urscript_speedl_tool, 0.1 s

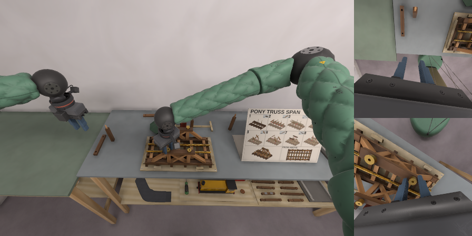R -42 571 383, 0 100 0, -74 0 -67, 26. L -408 438 405, 0 100 0, 98 0 -18, 32. Base. Head 1 43. Camera 1599, 0 69 73, 100 0 0

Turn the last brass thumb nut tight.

speedl(in_tool([0.001, -0.002, 0.003, 0.02, 0.03, -2.05]), a=5) # right
rq_move(195) # right
speedl(in_tool([0.000, 0.000, 0.000, 0.00, 0.00, 0.00]), a=5) # left
rq_move(181) # left
set_base([0.000, 0.000, 0.00])
set_head([0.00, 0.00])
